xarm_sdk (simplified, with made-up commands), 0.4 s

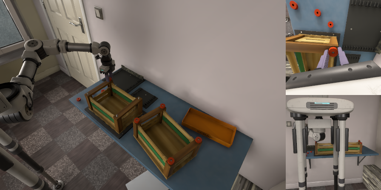R 767 22 161, 0 1 -100, 96 29 0, 30. Base. Camera 243 -721 873, 54 46 -70, 65 -76 1
arm.set_servo_cartesian([766.7, 21.7, 160.5, 179.9, -0.6, 107.1])
arm.set_gripper_position(228)
base.move(0.0, 0.0, 0.0)

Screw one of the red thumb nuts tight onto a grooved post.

arm.set_servo_cartesian([766.5, 21.8, 160.7, 180.0, -0.5, 90.0])
arm.set_gripper_position(0)
